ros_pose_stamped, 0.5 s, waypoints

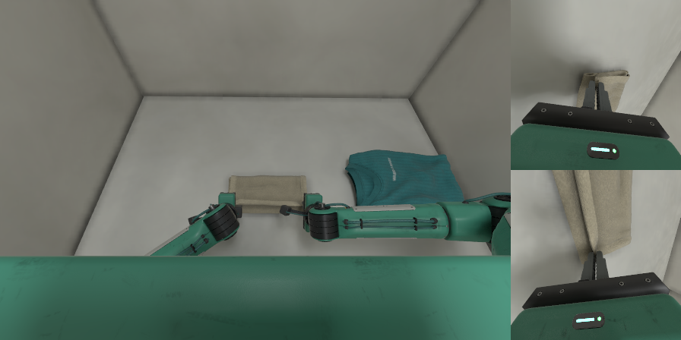R 431 -175 860, 58 -1 -81, 81 -1 58, 4. L 433 85 861, 58 0 -81, 81 -1 58, 5. Base. Head 0 57. Camera 123 -1 1568, 54 0 -84, 0 -100 0
right_pose: {position: {x: 0.4310, y: -0.1752, z: 0.8598}, orientation: {x: 0.677, y: 0.669, z: 0.214, w: 0.219}}
right_gripper: {position: 0.0037}
left_pose: {position: {x: 0.4333, y: 0.0848, z: 0.8610}, orientation: {x: 0.676, y: 0.671, z: 0.218, w: 0.215}}
left_gripper: {position: 0.0049}
base: {forward: 0.0000, left: 0.0000, turn_left: 0.000}
head: {pan: -0.001, tilt: 0.998}

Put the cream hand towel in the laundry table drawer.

right_pose: {position: {x: 0.4309, y: -0.1751, z: 0.8603}, orientation: {x: 0.677, y: 0.669, z: 0.214, w: 0.219}}
right_gripper: {position: 0.0184}
left_pose: {position: {x: 0.4332, y: 0.0844, z: 0.8620}, orientation: {x: 0.675, y: 0.672, z: 0.215, w: 0.217}}
left_gripper: {position: 0.0184}
base: {forward: -0.0002, left: 0.0000, turn_left: 0.000}
head: {pan: -0.001, tilt: 0.996}
